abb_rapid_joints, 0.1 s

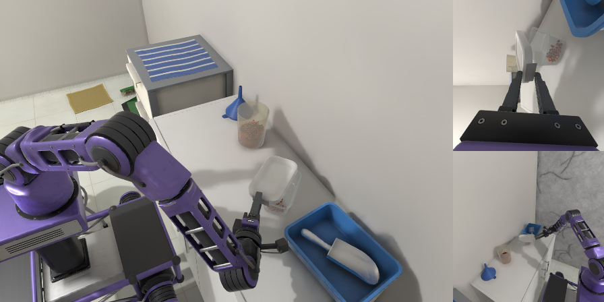R joints 48 59 -4 86 -104 -86 -59, 530 -255 98, 63 73 -25, -11 -23 -97, 27. Torso joints 86. Camera 223 -680 799, 31 64 -70, 90 -44 1
MoveAbsJ [47.8,58.8,-4.0,85.5,-103.7,-86.2,-59.0], vmax, fine, tool0;
g_MoveTo 26.6;
Set_torso [86.1];

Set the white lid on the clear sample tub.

MoveAbsJ [46.0,62.5,-4.8,74.9,-106.8,-87.7,-54.4], vmax, fine, tool0;
g_MoveTo 0.0;
